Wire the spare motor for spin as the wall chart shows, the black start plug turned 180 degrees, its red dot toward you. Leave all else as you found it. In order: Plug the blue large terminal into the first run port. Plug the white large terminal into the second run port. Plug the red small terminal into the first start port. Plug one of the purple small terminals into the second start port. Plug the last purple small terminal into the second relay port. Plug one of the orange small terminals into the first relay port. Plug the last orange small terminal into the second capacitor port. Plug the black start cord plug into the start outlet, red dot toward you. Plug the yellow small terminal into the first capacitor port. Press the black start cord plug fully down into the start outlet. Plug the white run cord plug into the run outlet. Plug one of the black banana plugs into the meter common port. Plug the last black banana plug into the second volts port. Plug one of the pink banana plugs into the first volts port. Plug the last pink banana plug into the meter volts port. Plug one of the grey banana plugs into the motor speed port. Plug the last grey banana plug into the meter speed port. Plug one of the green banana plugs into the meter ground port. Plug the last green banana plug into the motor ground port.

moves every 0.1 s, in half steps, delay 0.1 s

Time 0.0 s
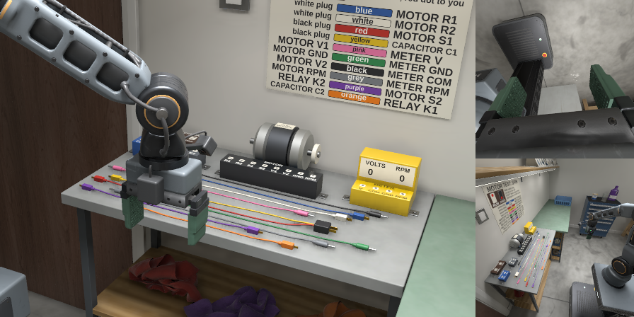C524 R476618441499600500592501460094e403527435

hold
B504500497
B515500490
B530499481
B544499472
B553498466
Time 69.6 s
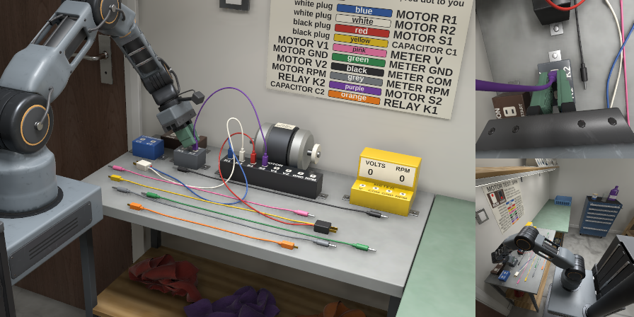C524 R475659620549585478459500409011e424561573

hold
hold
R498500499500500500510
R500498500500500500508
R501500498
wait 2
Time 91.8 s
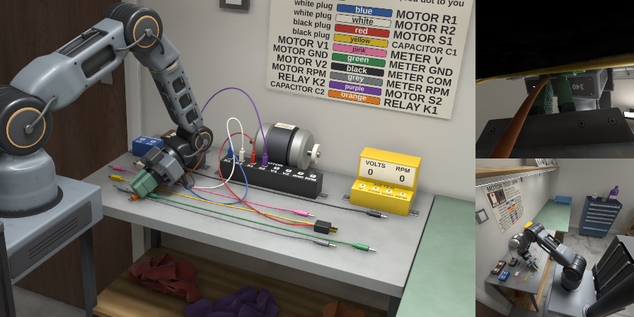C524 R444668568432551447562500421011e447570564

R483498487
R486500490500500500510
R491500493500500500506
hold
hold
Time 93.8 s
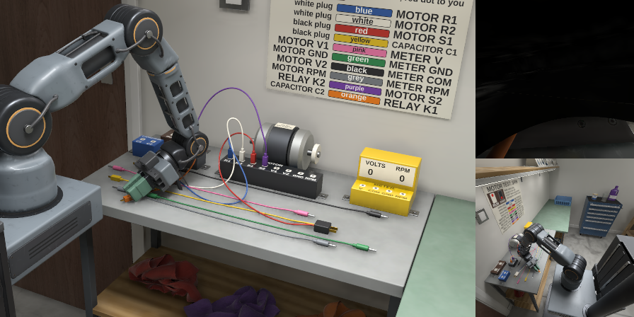C524 R441670566431548446561500421011e447571565

R505472504
R511436512504498495500
R508404523512494487500
R501390534519490478500
R495388544528486468500
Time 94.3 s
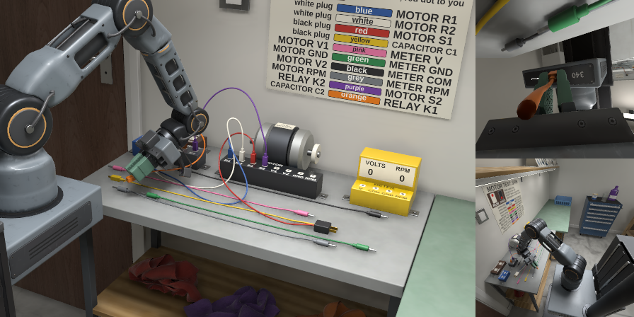C524 R442655570436556448564500423011e442561561

R491396554536484462500
R487424561544480456500
R486454569549478452500
R490482572556478452500
R491502574559476455500
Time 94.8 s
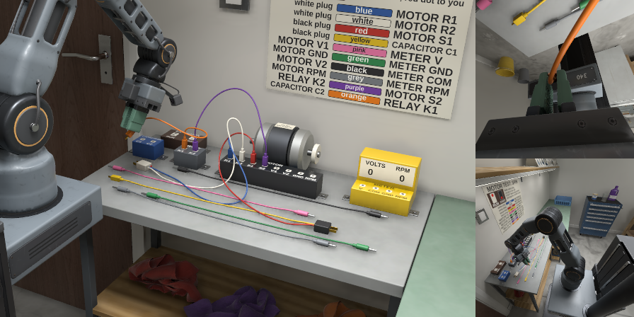C524 R439635585474591469576500436011e419536547

R493514575560476457500
R494518577562478459500
R496524578563478462500
R499534577561478468500
R509556577544484477500
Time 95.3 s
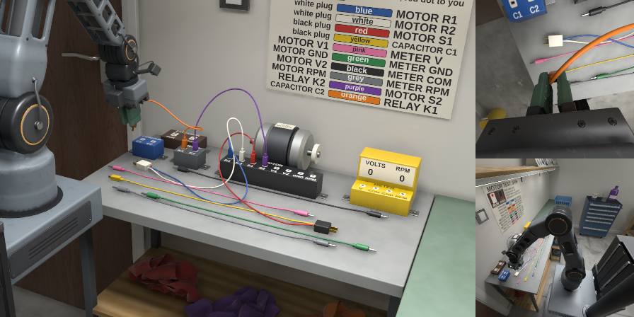C524 R438639606512597522588499453011e409531540

R522572577524492488500
R528564575511496497500
R529542565
R530520556
R525510549
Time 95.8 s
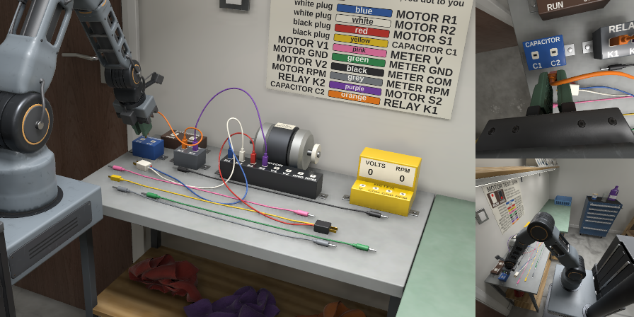C524 R443653625517590539591500459011e414540556

R516504530
hold
hold
hold
hold
R500512500
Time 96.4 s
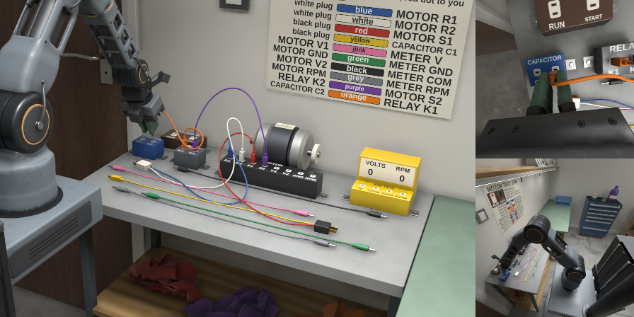C524 R446653630518590539591500459011e416544560

R498520501
R498516501
hold
hold
hold
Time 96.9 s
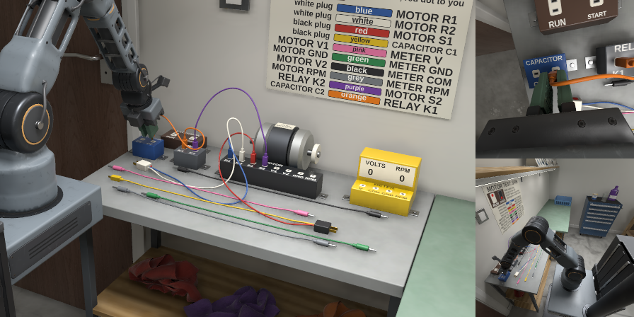C524 R446656630518590539591500459011e417545562

R502506501
R502510501
R502512501
R500508500
hold
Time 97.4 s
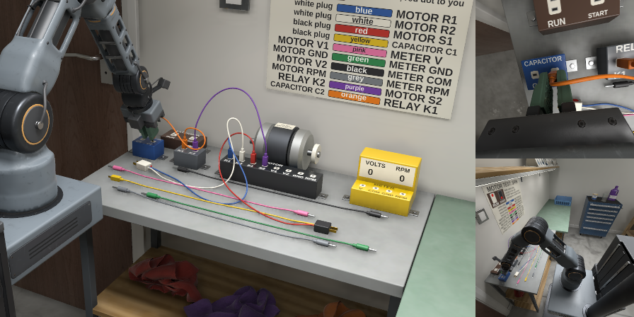C524 R446658631518590540591500459011e417546563

hold
hold
R499508498496500501500
R499510498493500502500
R497512495493500502500
R499518496
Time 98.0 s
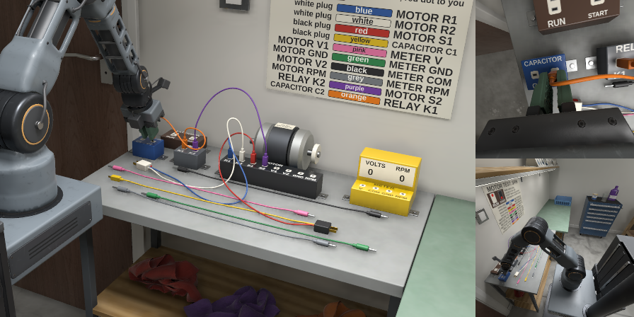C524 R446658631518591539591500459011e417546563

R499526496
R499532496
R499540498
R499548498
R499554498
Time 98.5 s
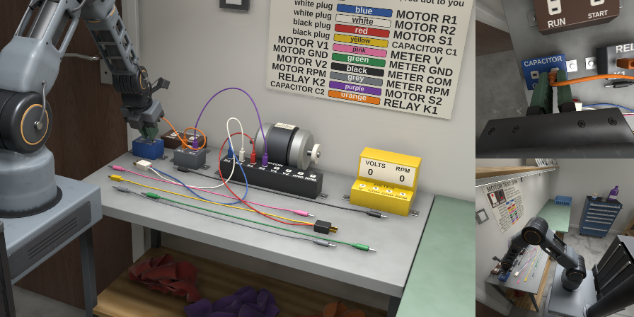C524 R446658631518590540591500459011e417546563

hold
R498552493488502505500
R498540493
R498526493
R496518493
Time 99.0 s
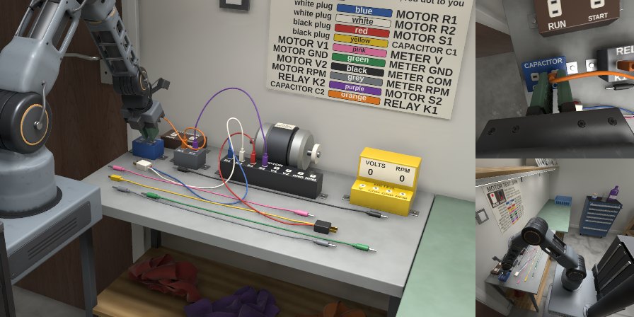C524 R446658631518589541591500459011e417547563

R496512491
hold
R498510493
hold
hold
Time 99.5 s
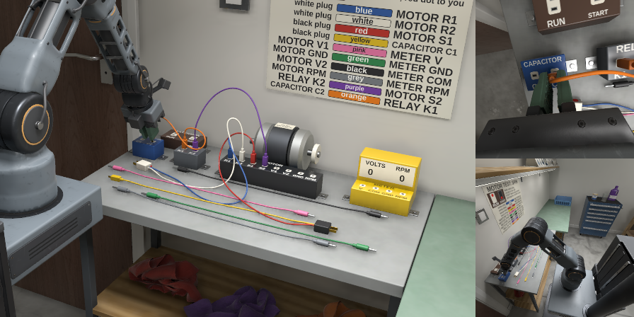C524 R446658631517591538591500458011e417546563

R496510493
R496512491
R498518493
R499528496
R499536498
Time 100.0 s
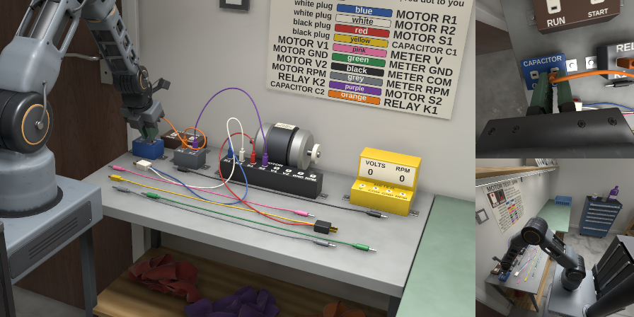C524 R446658631518591538591500458011e417546563

R499544498
R499546498
hold
R499534496
R497524495
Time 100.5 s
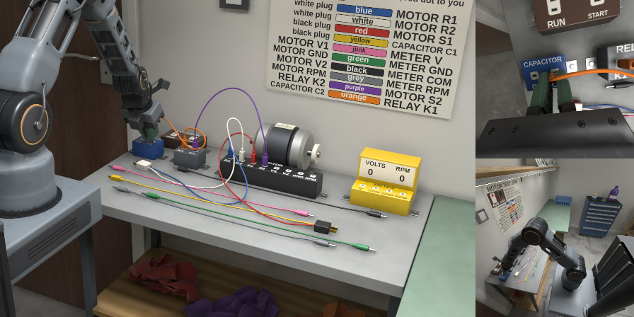C524 R446658631518590540591500459011e417547563

R497516495
R497510495
hold
hold
R496510491
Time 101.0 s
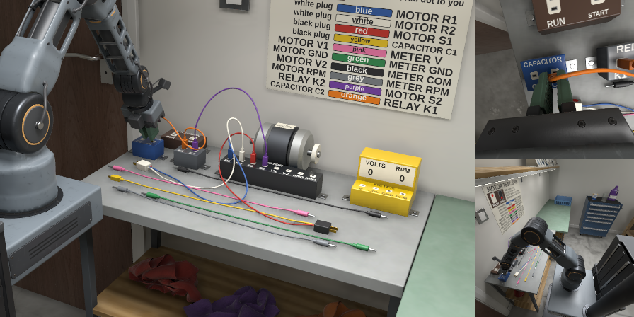C524 R446658631517591538591500458011e417546563

hold
R498516493
R499522498
R501530498
R500538500
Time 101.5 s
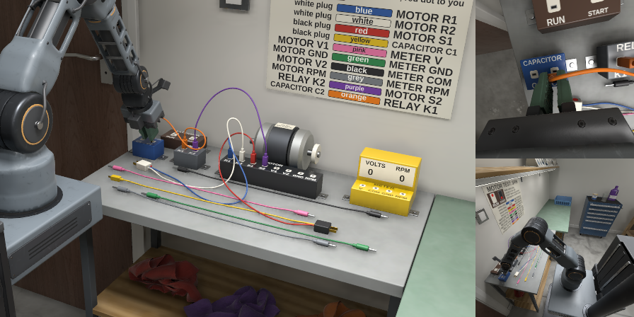C524 R446658630518591538591500458011e417546563

hold
hold
R499530498
R499520498
R499514498
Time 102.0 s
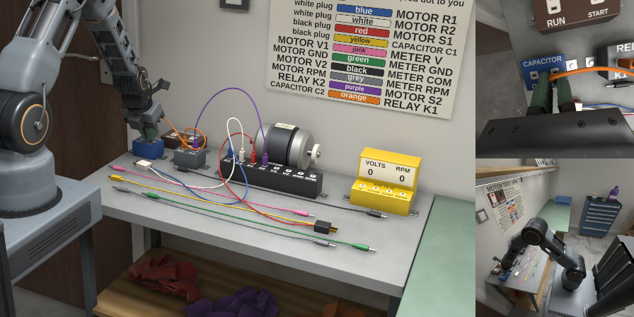C524 R446658631518590539591500458011e417547563

R499510496
R499508496
hold
hold
R498508493
hold
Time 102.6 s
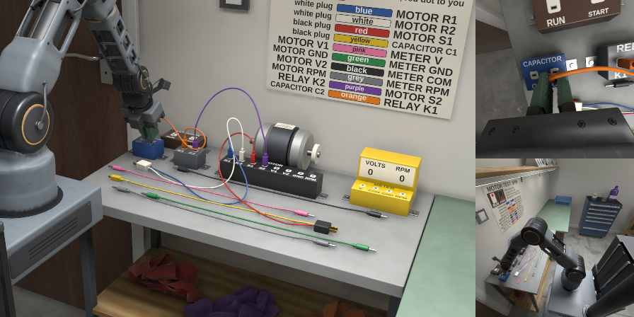C524 R446658631517591537591500458011e417546563

R497512495
R499518498
R500526500
R500530500
R500532500
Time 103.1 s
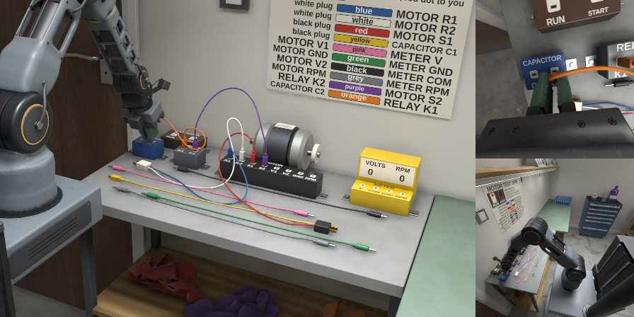C524 R446658630518591538591500458011e417547563

hold
R499526498
R499518498
R499514498
R501510498
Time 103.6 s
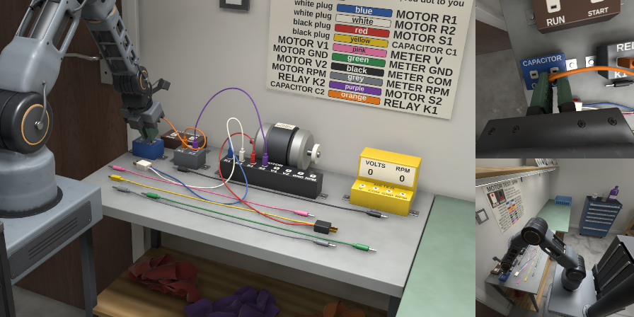C524 R446658630518591538591500458011e417546563

R501508498
hold
hold
R500502500
R501496502500500500500
R504494507505500497500
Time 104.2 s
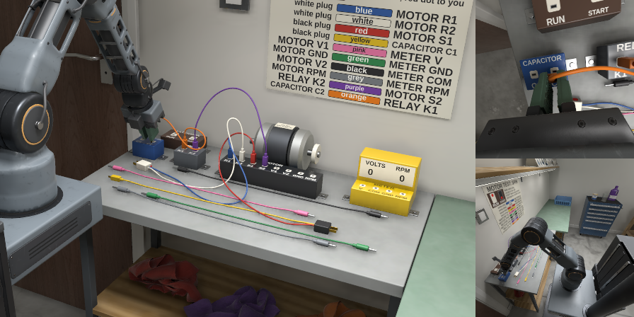C524 R446658630517591537591500458011e417546563

R506496514507500496500
hold
hold
R500500500
hold
hold
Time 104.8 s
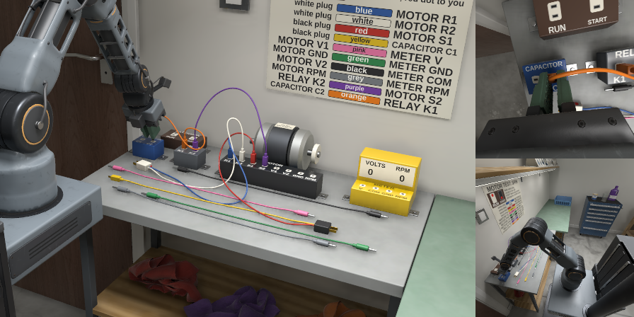C524 R447657633519590540591499458011e417547563

R501504498
R501506498
R501508498
R500508500
hold
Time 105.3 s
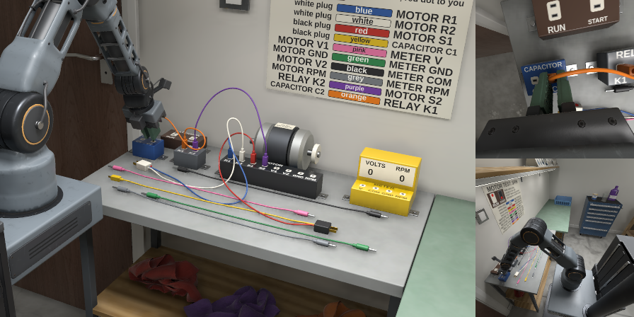C524 R447659632519590540591500458011e417547564

R501504498
hold
hold
R499504498498500501500
R498504493497500503500
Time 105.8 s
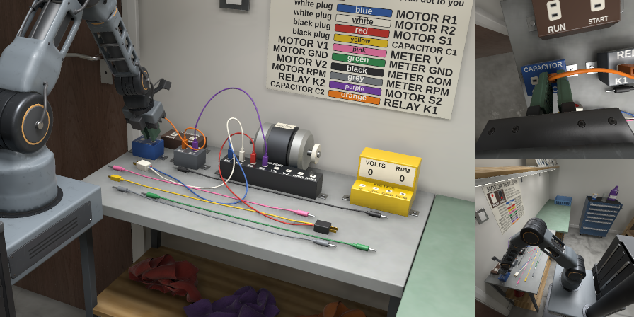C524 R447659632519590540591500458011e418547564

R496504491495500503500
R493504488493500502500
R492506485
R491506481493500504500
hold
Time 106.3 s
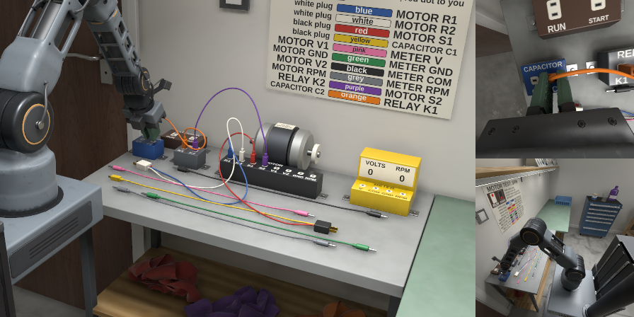C524 R447659632518590540591500459011e418547564

hold
R494508486
hold
R493506488
hold
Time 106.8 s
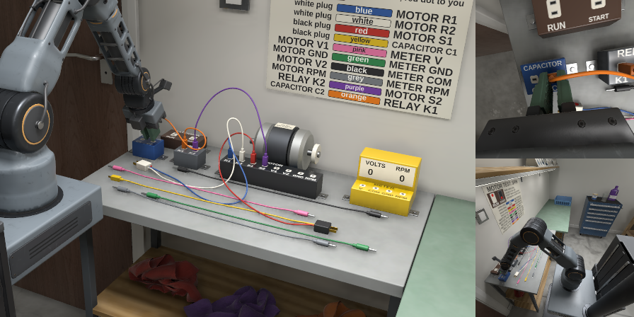C524 R447659632517590539591500459011e418547564

R493506488493500502500
hold
hold
R495504488493500502508
hold
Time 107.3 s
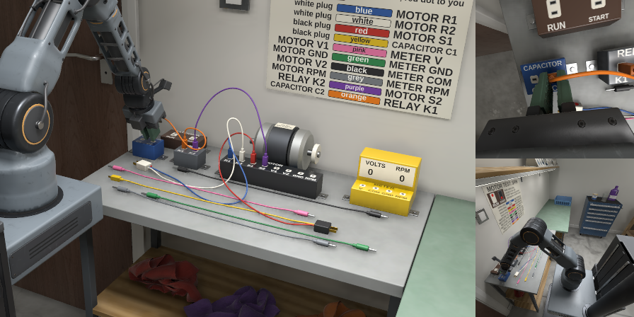C524 R447659632518590539591500459011e418547564

R495502488
R496502491498500501508
R495502494498500501500
R497502495
hold
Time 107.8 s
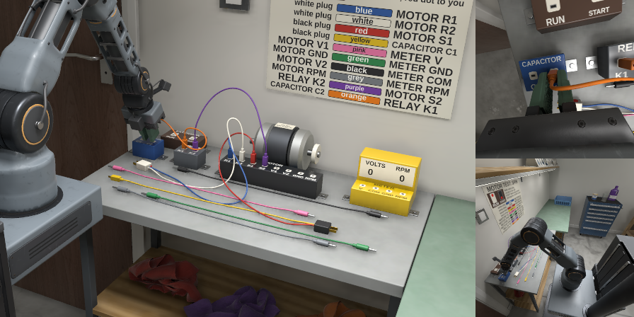C524 R446659631517591537591500459012e417547564

hold
hold
R500500500500500500490
hold
R499500502
hold
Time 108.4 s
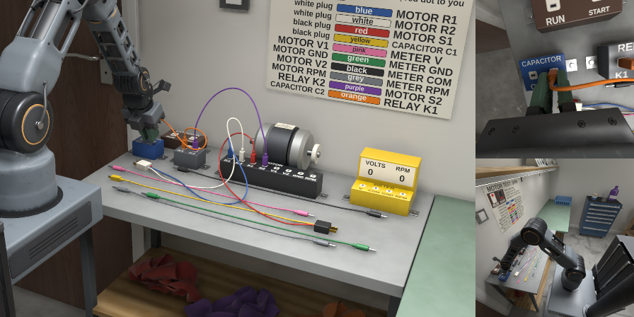C524 R446659630517591537591500459011e417547564

hold
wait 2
R499510502
R499518502
R501524502
R501528502
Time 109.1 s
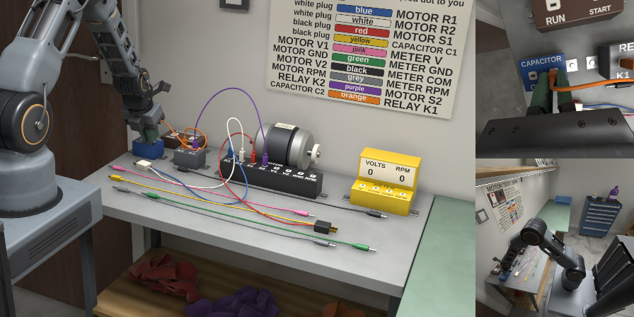C524 R446660631517591537591500459011e418547564

R500530500
R500536500
R500538500
R500536500
R500524500
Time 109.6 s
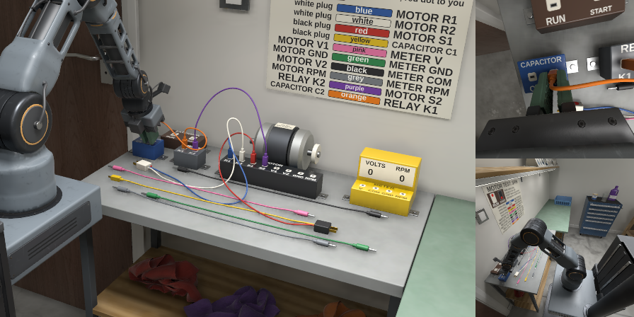C524 R446661631518590539591500459011e418548565

R500512500
R500504500
R500498500
R500496500
hold
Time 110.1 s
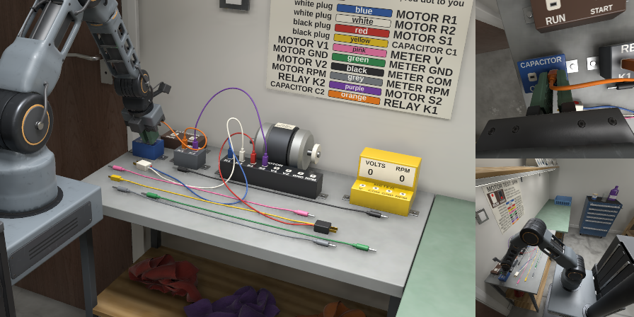C524 R446661631517591537591500459011e418548564

hold
R500496500500500500510
R500496500500500500508
hold
hold
hold
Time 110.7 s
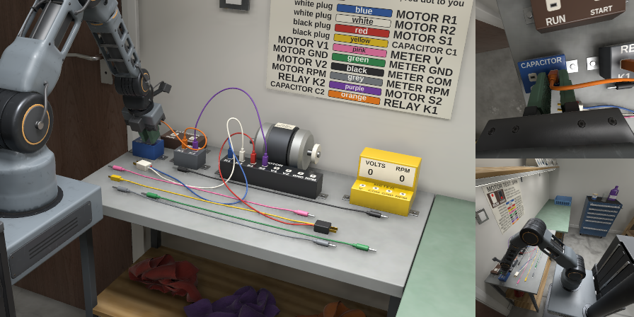C524 R446660631517592537591500459019e418548564

hold
R498486491500500500513
R492456477
R483422464498500501500
R479398457491500504500
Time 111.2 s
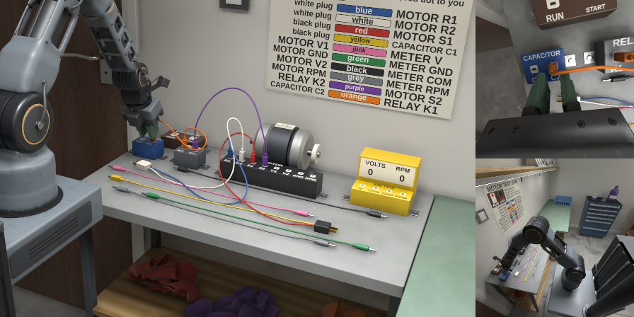C524 R445654628517592536591500459022e416544561

R481386451484498506500
R487382444478496510500
R514406435471486513500
R555452424463470512500
R586492419459458511500
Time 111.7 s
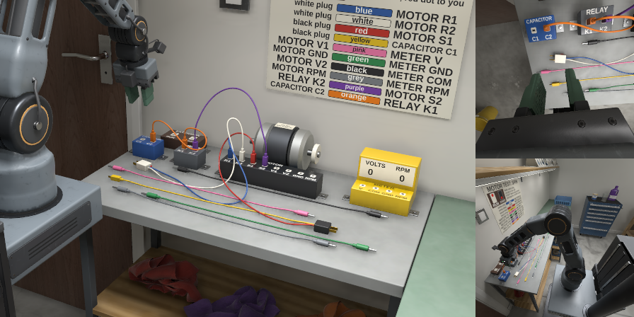C524 R446626610506598516595499469032e411531539

R600516419458454509500
R609524419459450505500
R613526420458450500500
R613522418457448496500
R615518419457448492500
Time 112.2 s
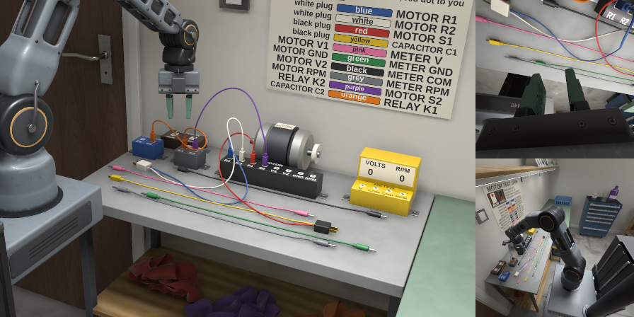C524 R474631589503598481599500514032e425537545

R617516419458448488500
R617516419459446484500
R617518419460444480500
R616522421464446475500
R612532422467446472500
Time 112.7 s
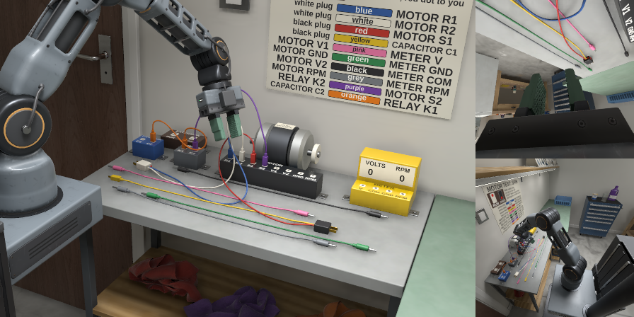C524 R502635570529585457583500555032e434543546

R607542425469448470500
R597550430473452471500
R586556439477456472500
R578560447482460474500
R573566450488466478500
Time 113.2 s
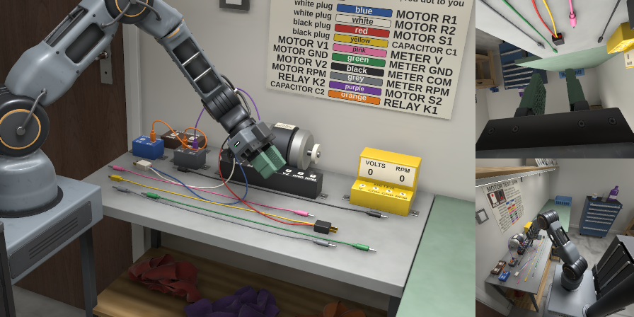C524 R528647551566562459552500585032e446550544

R564568458492476483500
R550562473496486491500
R531544486499494496500
hold
R502506499
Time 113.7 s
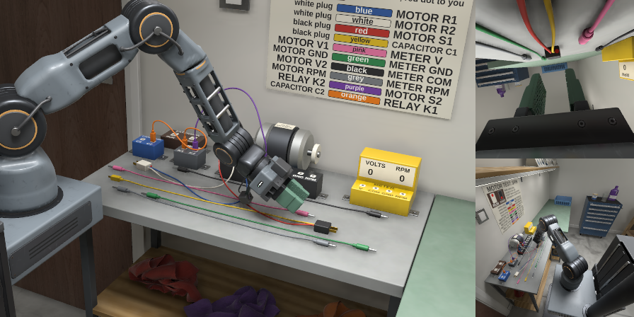C524 R541661543578553467539500592032e459564541

hold
R500502500
hold
R502500499500502500503
R522504490500514500500
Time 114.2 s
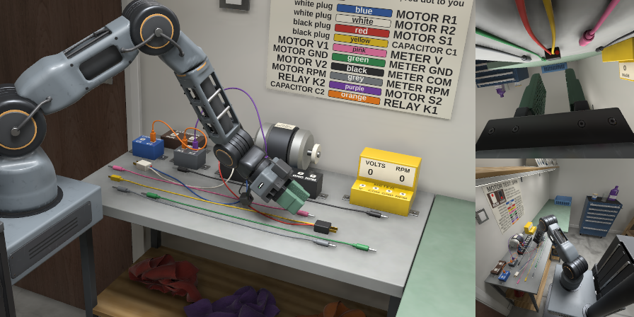C524 R541661543578553467539500592032e459564541

R542510479500526500500
R551514475500532500500
R548518476500530500500
R532526484500520500500
R515534492
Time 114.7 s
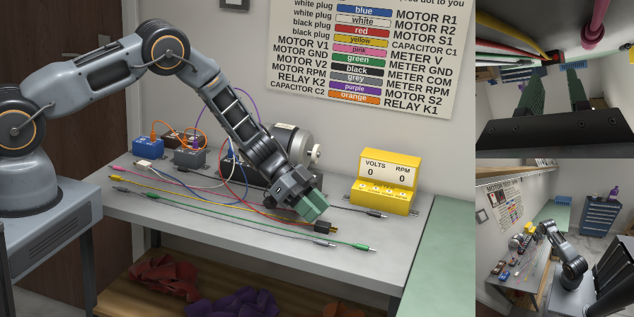C524 R552665538568553450559500581035e464574542

R503530497
R500522500
R500510500
hold
R500504500500500500465
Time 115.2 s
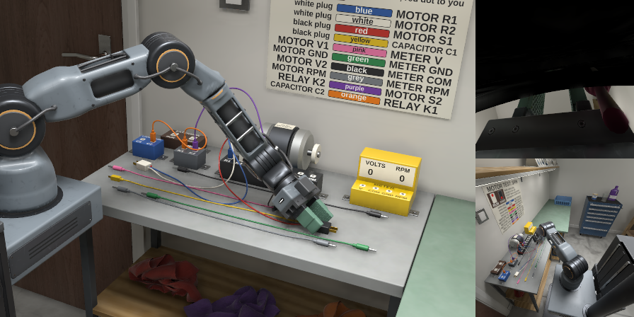C524 R553670537568553449561500580035e467580542

hold
hold
hold
hold
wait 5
R491472508502502501500
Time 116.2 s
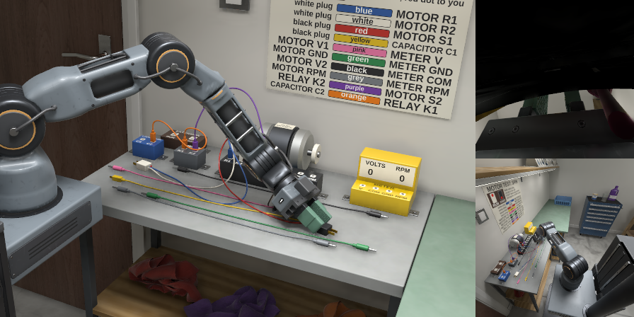C524 R552670537567553448561500579025e467581542

R483438516
R468408524503508503500
R453396532506516508500
R445394540507522510500
R438396542509524511500
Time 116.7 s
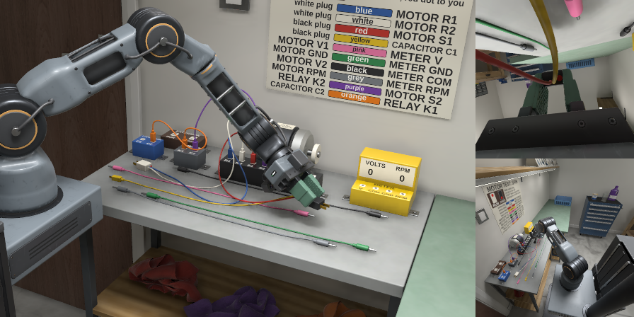C524 R546653542563556446565499576025e460566543

R435400544511528512500
R432402549511536512500
R428412556514548510500
R423426563516558509500
R424448568515568506500
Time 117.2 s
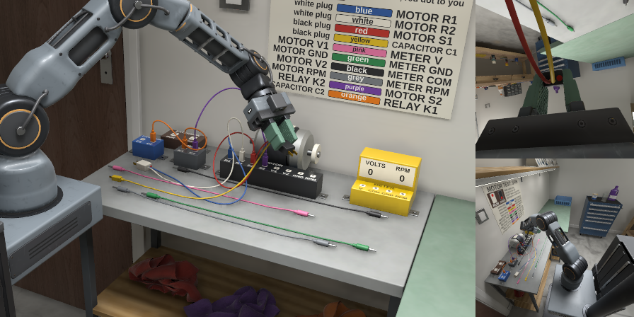C524 R528627555539567437585499552025e447552546

R428470569513574506500
R434488569513576504500
R437496565512578501500
R439502566512580501500
R439504568511578499500
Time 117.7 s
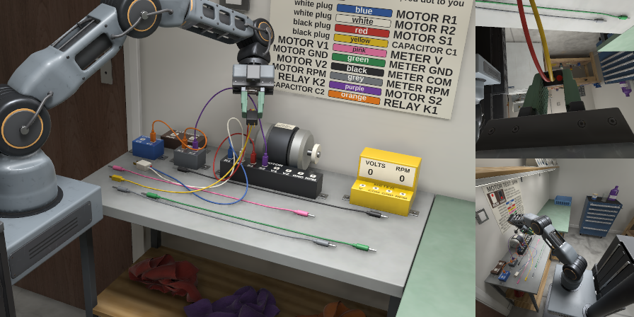C524 R510619572494576436599499489025e448560554

R438502570509578496500
R440502572510578495500
R442502573510578495500
R441502575509580492500
R442502577509580490500
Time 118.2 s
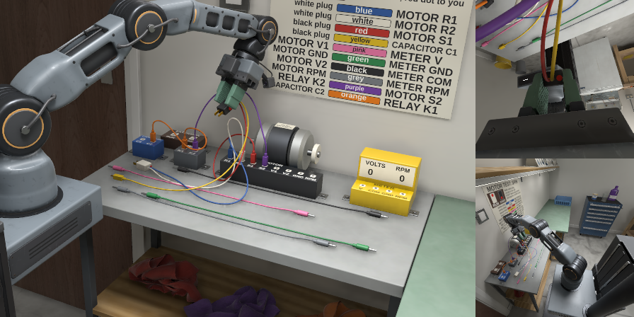C524 R494620591459582461568499427025e450566557

R444504580508578488500
R444512586508574479500
R442518594507570469500
R445528598503562455500
R448538600498552443500
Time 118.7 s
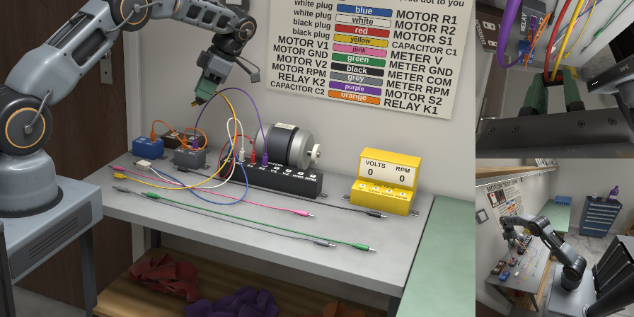C524 R479622613460591497507499400025e441555557

R453546599494540436500
R456550595489530430500
R461552593483526430500
R463556591480524432500
R470568581480520438500
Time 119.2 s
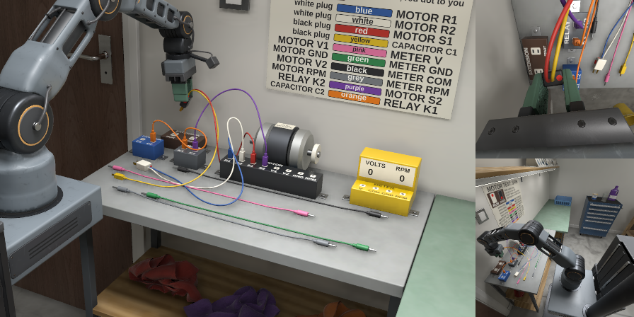C524 R467634638516599494470499405025e424556570

R484580562483516449500
R509582527490510470500
R530572496495504488500
R545546480
R548522478
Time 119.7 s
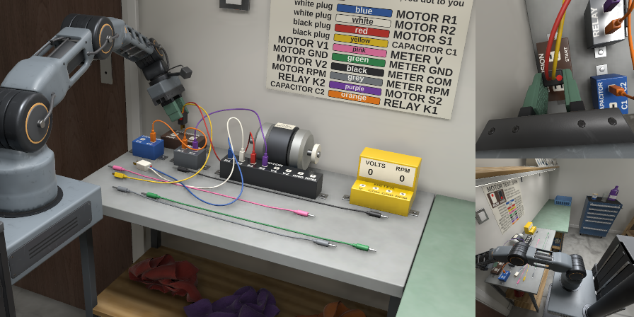C524 R466653650548585478459500409025e418581585

R529508486
R510502495
hold
hold
hold
